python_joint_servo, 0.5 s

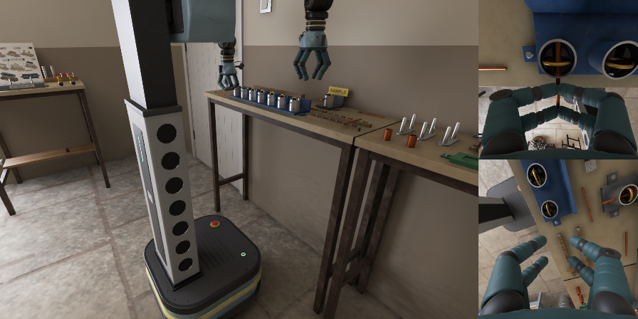R joints 116 49 -125 125 -84 68 -92, 384 -173 961, 0 1 -100, 94 -33 -1, 32, tips 19 -24 131, 19 24 131, -19 24 131, -19 -24 131. L joints 85 74 -116 129 -112 67 -31, 334 269 852, 0 0 -100, -1 -100 0, 0, tips 19 6 108, 19 -7 108, -19 -6 108, -19 6 108. Torso joints 731. Base. Camera -314 -755 1063, 51 74 -43, 82 -57 -1
right.servo_j([2.026, 0.864, -2.189, 2.173, -1.464, 1.189, -1.610])
right.gripper.move(0.032)
right.move_thumb(0.019, -0.024, 0.131)
right.move_index(0.019, 0.024, 0.131)
right.move_middle(-0.019, 0.024, 0.131)
right.move_ring(-0.019, -0.024, 0.131)
left.servo_j([1.482, 1.295, -2.021, 2.250, -1.950, 1.178, -0.541])
left.gripper.move(0.000)
left.move_thumb(0.019, 0.006, 0.108)
left.move_index(0.019, -0.007, 0.108)
left.move_middle(-0.019, -0.006, 0.108)
left.move_ring(-0.019, 0.006, 0.108)
torso.move(0.731)
base.move(0.000, 0.000, 0.000)

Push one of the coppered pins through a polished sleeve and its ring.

right.move_index(0.019, 0.023, 0.131)
right.move_middle(-0.019, 0.024, 0.130)
left.servo_j([1.482, 1.281, -2.015, 2.228, -1.939, 1.175, -0.552])
left.move_thumb(0.019, 0.002, 0.105)
left.move_index(0.019, -0.001, 0.103)
left.move_middle(-0.019, 0.000, 0.103)
left.move_ring(-0.019, 0.000, 0.104)
